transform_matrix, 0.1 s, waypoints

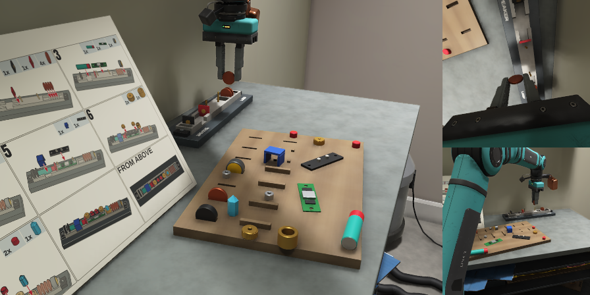R 830 -369 107, 0 1 -100, 95 32 0, 28. Camera 218 395 358, 58 -71 -40, -77 -64 1
matrix: -0.320 0.947 -0.002 0.830 0.947 0.321 0.005 -0.369 0.006 0.000 -1.000 0.107; gripper: 0.028

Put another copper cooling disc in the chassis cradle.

matrix: -0.304 0.953 -0.002 0.881 0.953 0.304 -0.002 -0.433 -0.001 -0.003 -1.000 0.097; gripper: 0.023
